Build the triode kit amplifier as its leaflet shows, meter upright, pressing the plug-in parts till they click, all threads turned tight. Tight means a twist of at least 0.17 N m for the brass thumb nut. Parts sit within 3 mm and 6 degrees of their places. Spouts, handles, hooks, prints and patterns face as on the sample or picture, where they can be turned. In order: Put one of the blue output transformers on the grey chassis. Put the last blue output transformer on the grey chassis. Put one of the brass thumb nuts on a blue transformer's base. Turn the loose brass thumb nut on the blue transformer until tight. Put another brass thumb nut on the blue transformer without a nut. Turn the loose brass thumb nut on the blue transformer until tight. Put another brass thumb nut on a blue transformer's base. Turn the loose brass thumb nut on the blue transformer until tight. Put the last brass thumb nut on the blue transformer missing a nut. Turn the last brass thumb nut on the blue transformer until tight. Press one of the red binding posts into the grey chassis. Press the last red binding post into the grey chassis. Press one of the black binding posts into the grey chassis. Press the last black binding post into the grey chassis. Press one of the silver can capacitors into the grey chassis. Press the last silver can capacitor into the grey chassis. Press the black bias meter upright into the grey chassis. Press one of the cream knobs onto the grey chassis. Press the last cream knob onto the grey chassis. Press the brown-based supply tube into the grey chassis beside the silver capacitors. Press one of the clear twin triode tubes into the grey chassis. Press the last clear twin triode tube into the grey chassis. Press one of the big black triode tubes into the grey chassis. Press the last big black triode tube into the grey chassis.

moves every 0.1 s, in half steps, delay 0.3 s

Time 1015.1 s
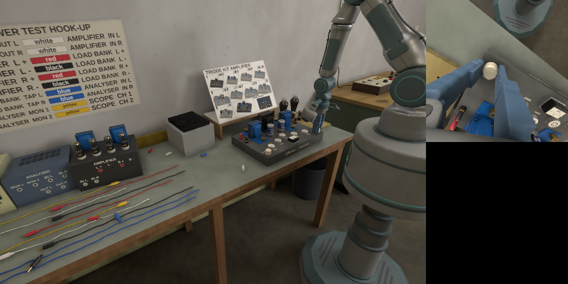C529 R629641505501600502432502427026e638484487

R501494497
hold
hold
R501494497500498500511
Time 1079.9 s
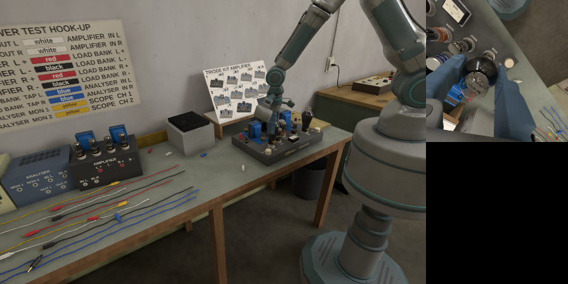C529 R560620467500600500453500412058e613478449

hold
R503504501
R503514501
R503520501
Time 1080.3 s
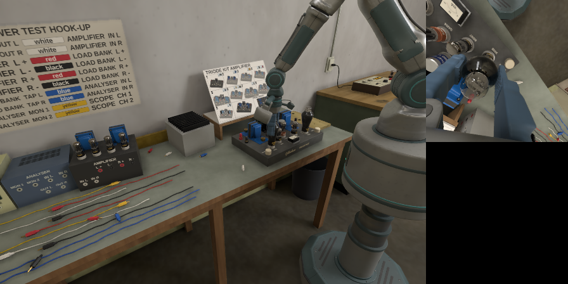C529 R560621467500600500453500412058e612479449

R503522501
R503530501
R503536501
hold
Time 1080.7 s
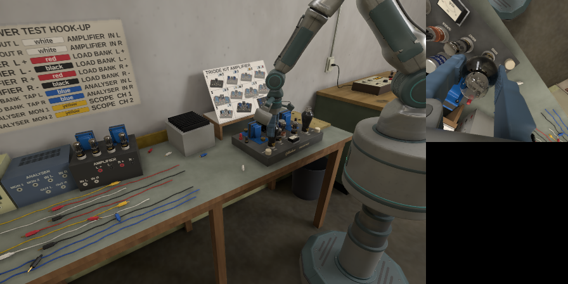C529 R560623468500600500453500412058e611480449

hold
hold
R503520498
R503504498
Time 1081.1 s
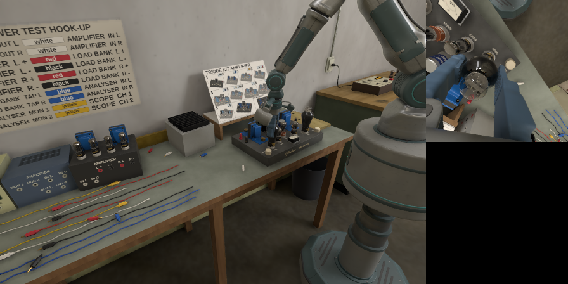C529 R559623468499600502454502411058e610481449

R503498498
R503494498
R503492498
hold
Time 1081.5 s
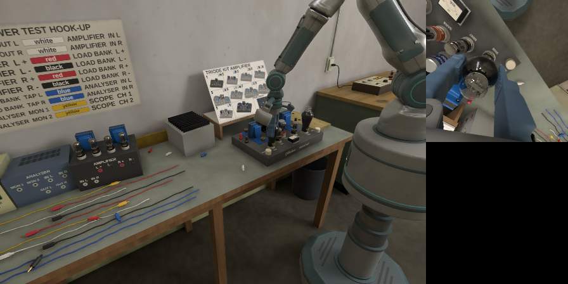C529 R559623468500600502454502411058e611480449

hold
R503492498497500502510
R502492499497500502509
hold
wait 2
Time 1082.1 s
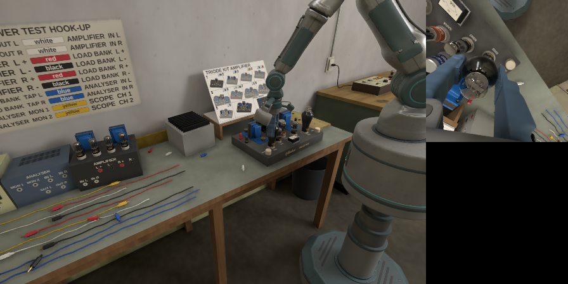C529 R560623468500600502454501411058e611480449

R503500501
R502494499
R503482498
R502462496
